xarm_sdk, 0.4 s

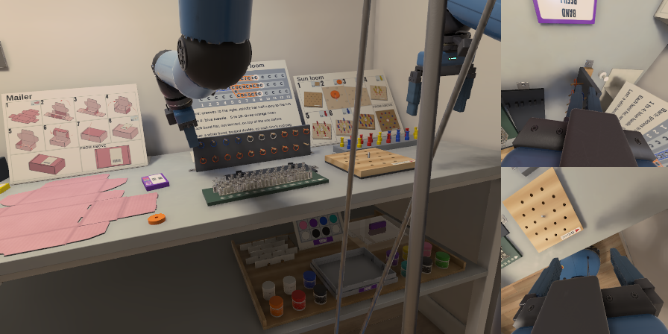R 435 -187 163, 14 0 -99, 0 -100 0, 94. L 567 416 105, 45 -3 -89, 85 33 42, 12. Base. Camera -231 215 250, 96 5 -28, 3 -100 -8
right.set_servo_cartesian([434.8, -186.6, 163.4, 179.8, -8.1, 0.2])
right.set_gripper_position(850)
left.set_servo_cartesian([566.8, 416.2, 104.7, 155.1, 10.0, 106.7])
left.set_gripper_position(109)
base.move(0.0, 0.0, 0.0)

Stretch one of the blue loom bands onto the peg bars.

right.set_servo_cartesian([434.7, -187.0, 163.6, 179.9, -8.1, 0.2])
left.set_servo_cartesian([570.9, 414.3, 96.9, 154.9, 9.8, 106.7])
base.move(0.0, -0.1, 0.0)
